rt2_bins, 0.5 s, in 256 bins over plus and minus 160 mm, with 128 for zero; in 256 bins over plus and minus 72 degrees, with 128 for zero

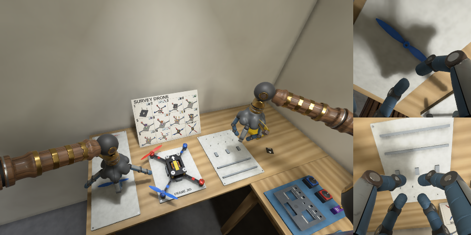R 552 -399 190, 0 0 -100, 80 61 0, 38, tips 0 -29 179, 29 0 179, 0 29 179, -29 1 179. L 567 257 51, 0 0 -100, 100 -8 0, 24, tips 0 22 163, 146 0 158, 0 -21 163, -146 0 157. Base. Camera 116 170 852, 68 -28 -68, -33 -94 6

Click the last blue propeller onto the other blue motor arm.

0 128 128 128 128 128 128 205 128 128 128 128 128 128 128 128 128 128 128 128 146 156 119 128 128 133 224 128 128 128 128 128 128 128 128 128 128 128 128 128 128 128
